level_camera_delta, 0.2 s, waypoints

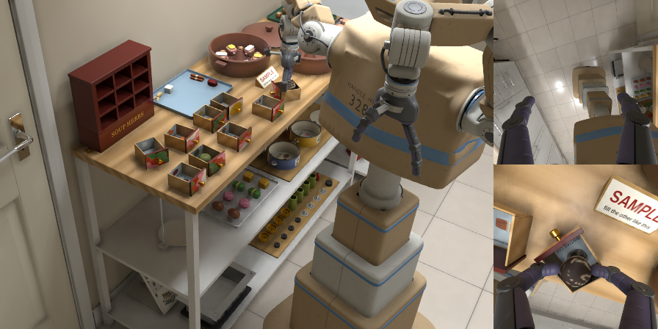R 179 1114 1849, 0 100 0, 23 0 97, 41, tips 0 -30 131, 0 28 131. L 308 740 982, 0 100 0, -69 0 72, 126, tips 0 75 146, 0 -74 147. Base. Camera 1158, 2 62 78, 100 -4 0

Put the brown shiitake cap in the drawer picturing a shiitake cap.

R500500499500500500485t500503499i500495499 L500500500500500500500 B500500500
